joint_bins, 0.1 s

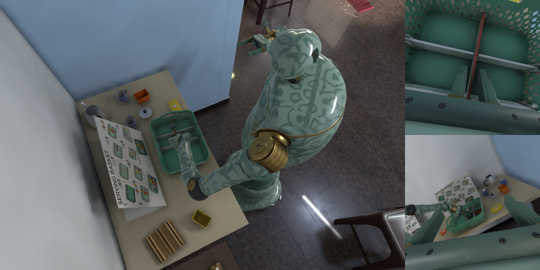R joints -43 25 49 123 -71 75 -82, 270 -371 330, 73 68 -7, 62 -71 -34, 110. L joints 45 31 -81 83 54 -42 -159, 473 85 33, 37 -43 -83, -76 -64 -1, 20. Torso joints 430. Base. Camera 134 611 1310, 15 -41 -90, -94 -35 0

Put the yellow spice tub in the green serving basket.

128 128 128 128 128 128 128 255 128 135 129 140 128 123 133 46 128 128 128 128
